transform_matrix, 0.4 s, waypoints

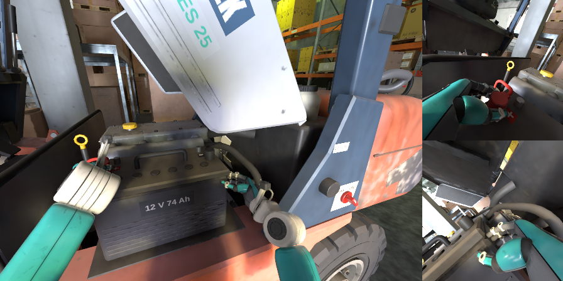R 498 -195 153, 67 73 11, 74 -67 -1, 23, tips 10 16 82, 15 47 83, 3 50 82, -8 48 80, -19 43 72. L 572 79 202, 85 -36 -38, -39 -92 0, 22, tips 9 -18 84, 15 -50 85, 2 -51 85, -8 -70 80, -19 -69 68. Head -20 20. Camera 166 -34 393, 88 -32 -35, -34 -94 0
right matrix: -0.068 0.738 0.671 0.498 -0.083 -0.675 0.733 -0.195 0.994 -0.006 0.107 0.153; gripper: 0.023; thumb: 0.010 0.016 0.082; index: 0.015 0.047 0.083; middle: 0.003 0.050 0.082; ring: -0.008 0.048 0.080; little: -0.019 0.043 0.072
left matrix: 0.346 -0.387 0.855 0.572 -0.146 -0.922 -0.358 0.079 0.927 -0.001 -0.376 0.202; gripper: 0.022; thumb: 0.009 -0.018 0.084; index: 0.015 -0.050 0.085; middle: 0.002 -0.051 0.085; ring: -0.008 -0.070 0.080; little: -0.019 -0.069 0.068
head: -0.350 0.348

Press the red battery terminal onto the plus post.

right matrix: -0.068 0.739 0.670 0.499 -0.082 -0.673 0.735 -0.194 0.994 -0.005 0.106 0.153; gripper: 0.008; thumb: 0.010 0.024 0.080; index: 0.014 0.039 0.081; middle: 0.003 0.049 0.082; little: -0.018 0.043 0.072
left matrix: 0.353 -0.380 0.855 0.578 -0.144 -0.925 -0.352 0.077 0.925 0.001 -0.381 0.217; gripper: 0.007; thumb: 0.009 -0.040 0.077; index: 0.014 -0.039 0.084; middle: 0.003 -0.041 0.083
head: -0.351 0.350
